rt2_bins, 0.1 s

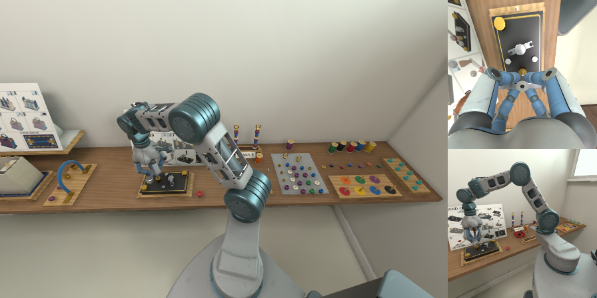R 565 -6 122, 0 0 -100, 4 100 0, 19, tips 0 -19 156, 19 0 157, 0 19 157, -19 0 157. Base. Head -43 45. Camera 0 107 741, 52 -48 -71, -68 -73 0

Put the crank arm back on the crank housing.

0 128 128 125 128 128 128 248 128 128 128 128 128 128 128 128 128 128 128 128 128 128 128 128 128
